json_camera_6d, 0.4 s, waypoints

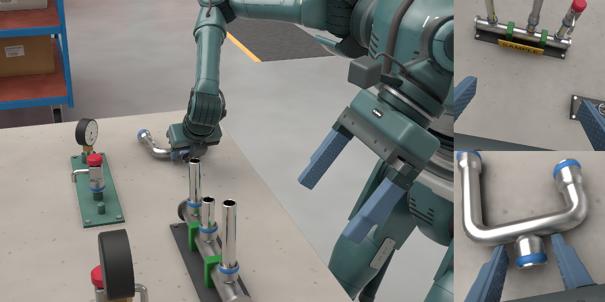R -95 6 1503, -25 44 86, 93 -16 34, 48. L 115 56 709, -58 80 19, -28 -41 87, 110. Base. Camera 669, 1 -90 -43
{"right": {"position": [-0.095, 0.006, 1.503], "rotation": [-0.287, -0.886, 0.365, 0.925, -0.158, 0.345], "gripper": 0.048}, "left": {"position": [0.115, 0.056, 0.709], "rotation": [-0.767, -0.445, -0.463, -0.284, -0.412, 0.866], "gripper": 0.110}, "base": [0.000, 0.000, 0.000]}

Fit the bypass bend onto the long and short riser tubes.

{"right": {"position": [-0.095, 0.008, 1.504], "rotation": [-0.288, -0.884, 0.368, 0.925, -0.157, 0.346], "gripper": 0.048}, "left": {"position": [0.115, 0.056, 0.709], "rotation": [-0.767, -0.444, -0.463, -0.284, -0.413, 0.866], "gripper": 0.110}, "base": [0.000, 0.000, 0.000]}
